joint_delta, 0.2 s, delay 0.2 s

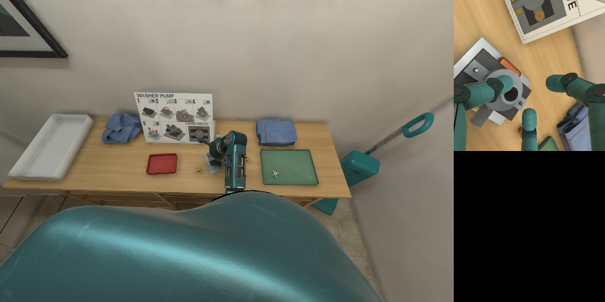R joints -22 12 96 36 -98 47, 483 250 159, 52 32 -79, 80 -52 31, 44, tips 0 -30 152, 26 15 152, -26 15 152. Torso joints 827. Base. Camera 91 28 885, 46 21 -87, 41 -91 0

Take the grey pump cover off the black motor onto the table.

R505494432497557454504t500498500i502501500m498501500 B500500500
